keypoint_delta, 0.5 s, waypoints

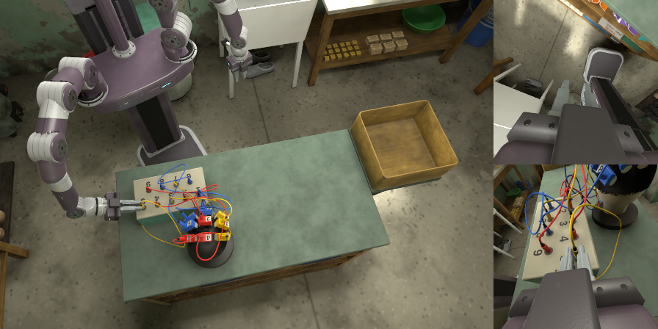R -414 1300 404, 84 51 18, 21 0 -98, 11. L -24 1195 946, -1 100 0, -85 -1 -52, 26. Base. Camera 1446, 1 91 41, 100 -1 0

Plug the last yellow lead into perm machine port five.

R500508501503498489498498510 L500500501500500500500500500 B500500500
